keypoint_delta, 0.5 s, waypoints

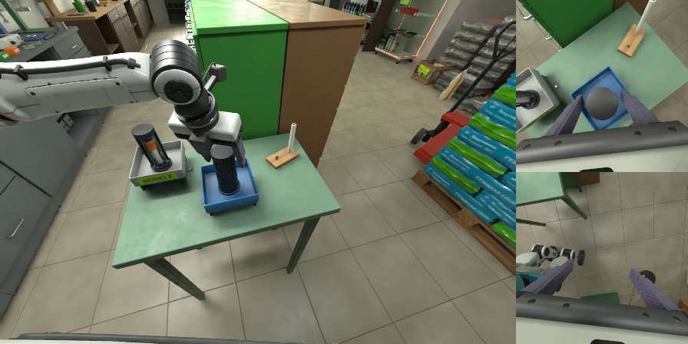R 442 234 84, 0 100 0, 100 0 -4, 128. L -87 340 353, 8 94 34, 97 0 -24, 84. Base. Camera 1344, 0 74 67, 100 0 0

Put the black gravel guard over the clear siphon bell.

L474419448501499499501500499
